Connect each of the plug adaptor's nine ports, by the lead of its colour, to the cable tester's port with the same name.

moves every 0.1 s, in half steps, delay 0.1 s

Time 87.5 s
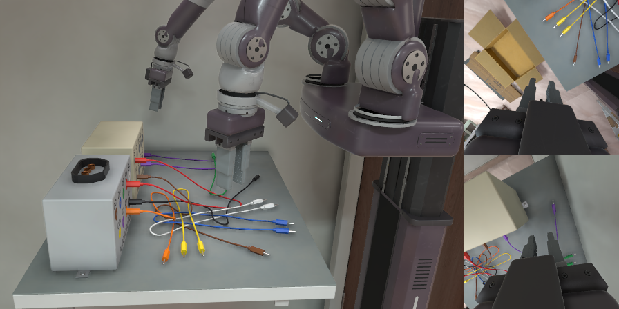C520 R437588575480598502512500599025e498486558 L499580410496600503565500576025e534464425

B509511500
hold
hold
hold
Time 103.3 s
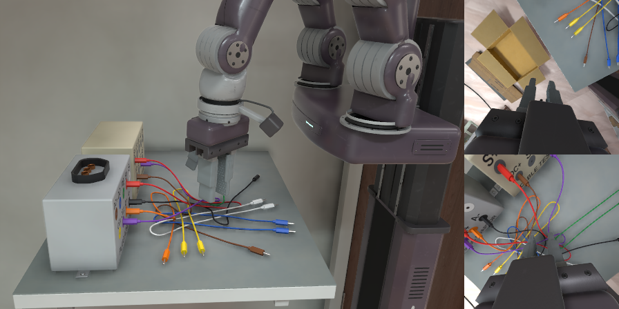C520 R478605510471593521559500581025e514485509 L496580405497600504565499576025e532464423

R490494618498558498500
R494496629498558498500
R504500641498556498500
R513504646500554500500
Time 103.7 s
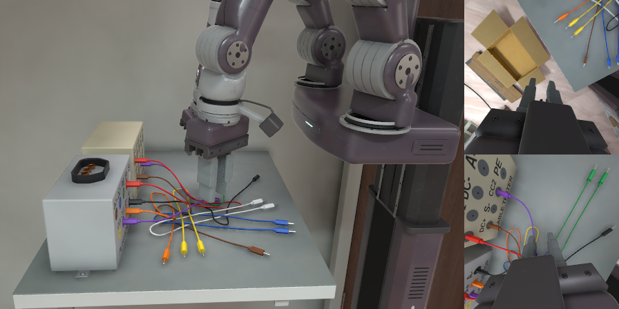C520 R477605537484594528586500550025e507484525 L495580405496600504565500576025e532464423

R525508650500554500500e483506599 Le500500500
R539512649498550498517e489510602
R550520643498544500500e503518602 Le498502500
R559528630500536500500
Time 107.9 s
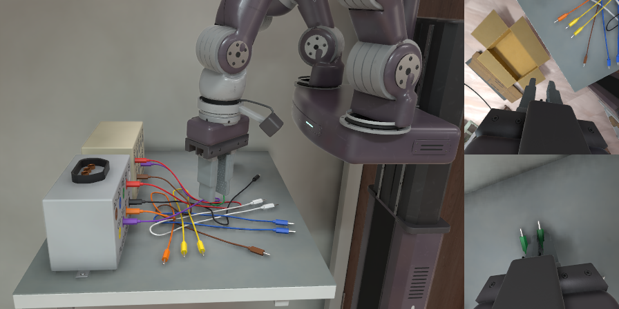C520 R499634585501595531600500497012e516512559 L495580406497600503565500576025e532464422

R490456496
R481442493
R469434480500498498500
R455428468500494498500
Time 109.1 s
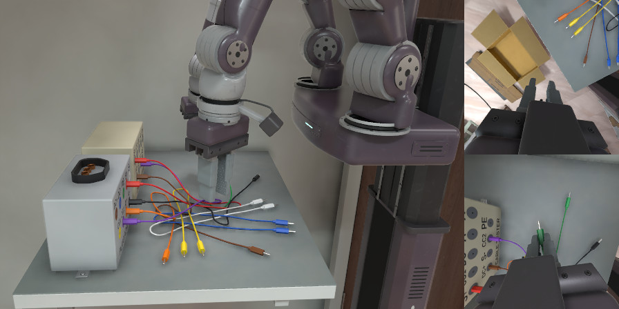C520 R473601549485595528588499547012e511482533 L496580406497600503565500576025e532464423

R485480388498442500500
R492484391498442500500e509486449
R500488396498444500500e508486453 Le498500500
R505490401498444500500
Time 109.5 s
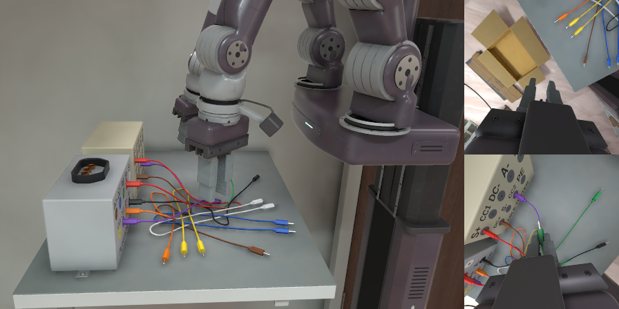C520 R470597525475595520561499579012e514479522 L496580405497600503565500576025e531464422

R508494406498446500500
R509494412498448500500
R505498414498450500500
R497500412498452500500
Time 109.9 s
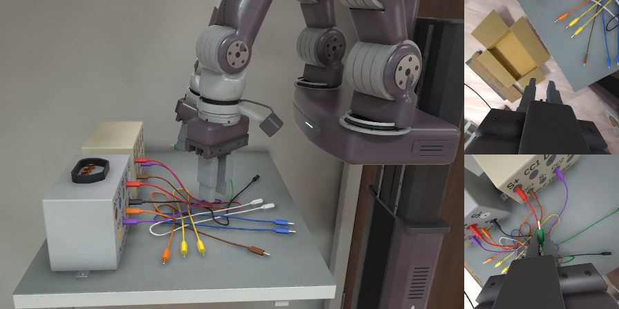C520 R471596506470595509527499596012e516479514 L496580405497600503565500576025e532464423

R487506409500458500500
R477508409500464500500
R471510408498472500500
R467514407498478500500
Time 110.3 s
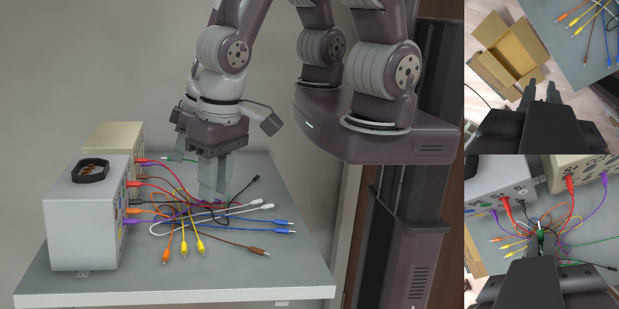C520 R468597486469595500498499600012e512482503 L495580405497600503565500576025e532464423

R466520413
R467522421
R470524438
R475526457
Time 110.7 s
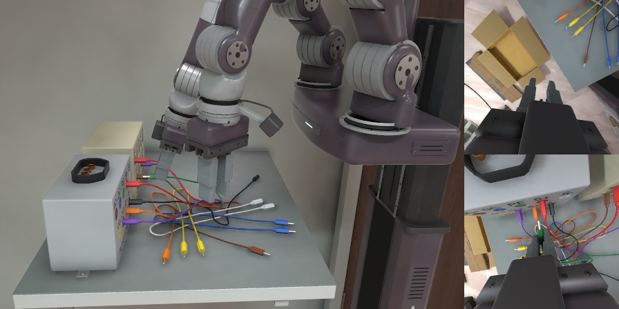C520 R461602468469595498491499600012e508490494 L495580405497600503565500576025e532464423

R480524474
R486520487
hold
R500502502
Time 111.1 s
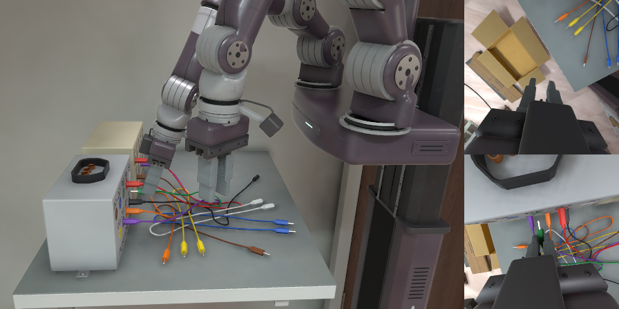C520 R457607463469595497491500600012e506496491 L495580405497600504565500576025e532464423

hold
hold
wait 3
R501498504
hold
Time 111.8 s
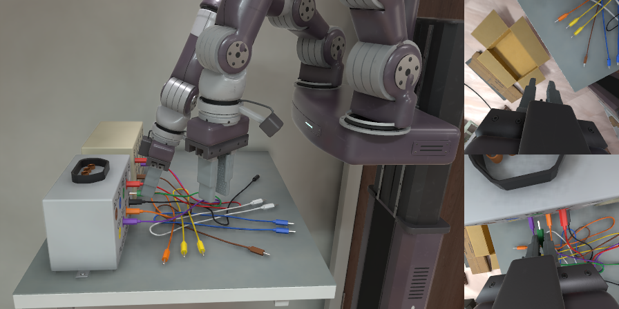C520 R456607463469595497491500600012e506496491 L495580405497600504565499576025e532464423

hold
hold
R498496502
R492496501
R490496500
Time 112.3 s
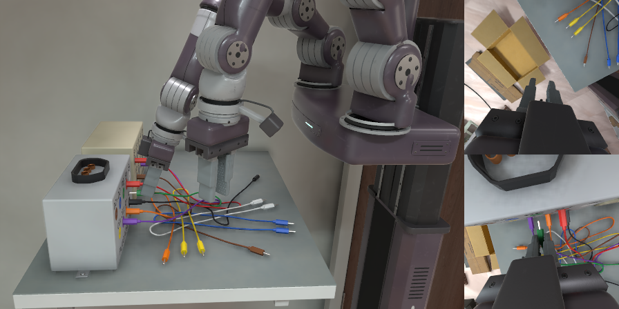C520 R456607463469595497491500600012e506496492 L496580405497600504565500576025e532464423

R490498500
R492498501
R492498501
R494498501
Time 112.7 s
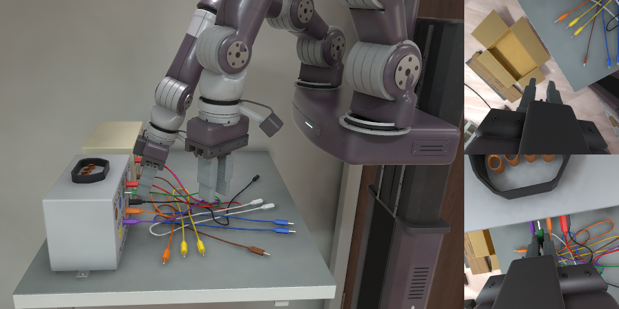C520 R453607462469595497491500600012e505497492 L495580405497600504565500576025e532464423

R491500503
R489500502
R491500503
hold
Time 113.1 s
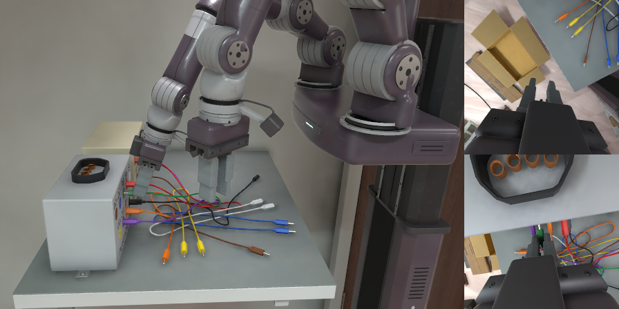C520 R452607462469595497490500600012e504498492 L496580405496600504565500576025e532464423

R495500503
R499500504500500500500
hold
R499498504
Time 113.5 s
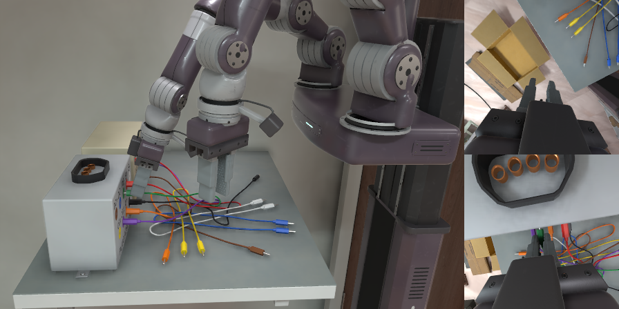C520 R451607462469595497490500600012e504498492 L496580405497600504565499576025e532464423

R495498503
R489496502500500502500
R486496502
R482496501
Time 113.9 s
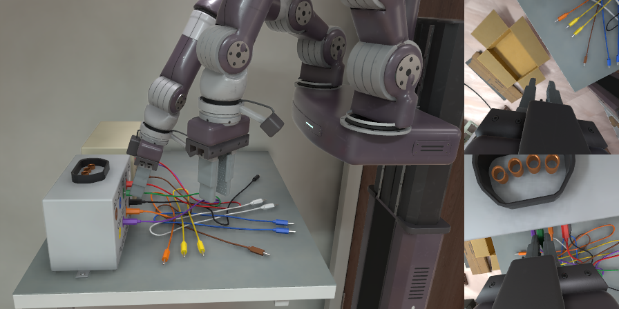C520 R450607462469595497489500599012e503499492 L496580405496600504565500576025e532464423

R478494500499502504500
R478494500
R474494500499500506500
R470494499
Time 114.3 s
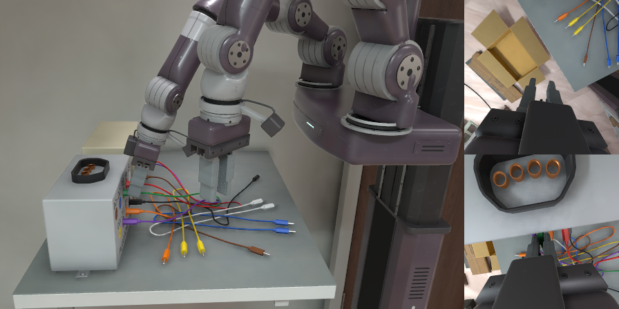C520 R449607462470595497490500599012e502500492 L496580405496600504565500576025e532464423

hold
hold
R470494499
hold
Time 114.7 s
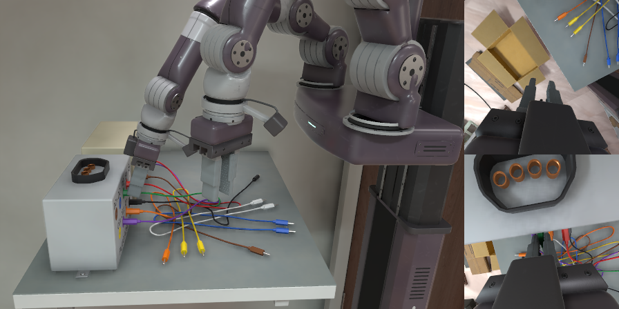C520 R449607462470595497490500599012e502500492 L497579405496600504565500576025e532464423

R468494498499502508500
R464494496498502510500
R460494495498502512500
R459494493
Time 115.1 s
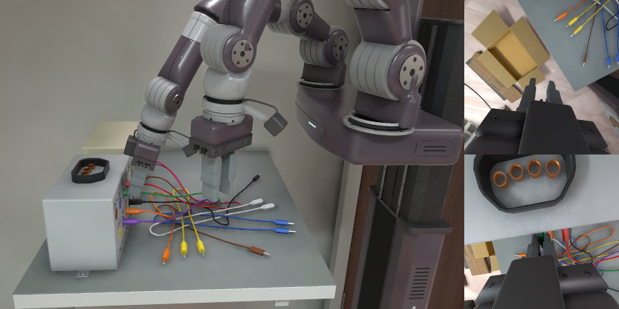C520 R449607462469595498490499600012e502501492 L497579405496600504565500576025e532464423

hold
R458494495496500511500
hold
hold
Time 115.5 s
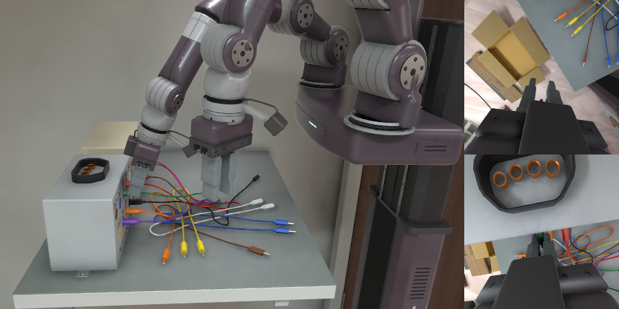C520 R449607462469595498491499600012e502501492 L497579405496600504565500576025e531464423

R480496499499500506500
R498498502500500502510
R504498503500498500508
hold
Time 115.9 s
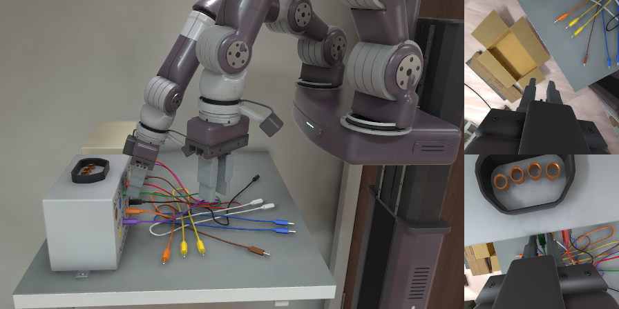C520 R449607462470595498490499600020e503500492 L495580405497600504565499576025e531464423

hold
hold
hold
R502496502
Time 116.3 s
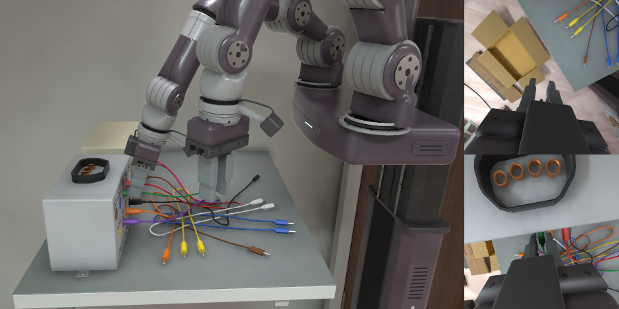C520 R450606462469595498490499599020e503499492 L496580405496600504565500576025e532464423

R503488505 L500502510
R509478508 L504502521
R517464517 L500506533500504500500
R523450530 L492510545502512500500
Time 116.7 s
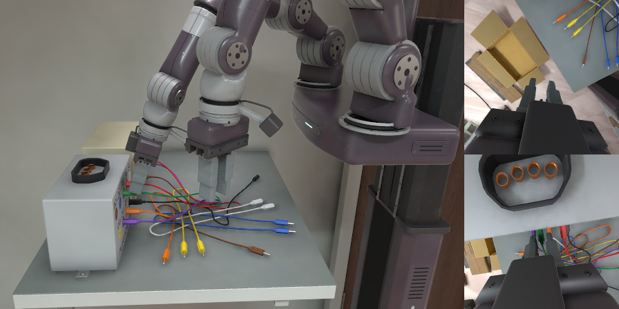C520 R451604463469595498490499599020e504497493 L496580408497600503565500576025e532464423

R530446552 L486516560504528503500
R532446571 L481520576503544505500
R536448587500496498500 L481522588505556505500
R538454596501492496505 L482522594509564506500
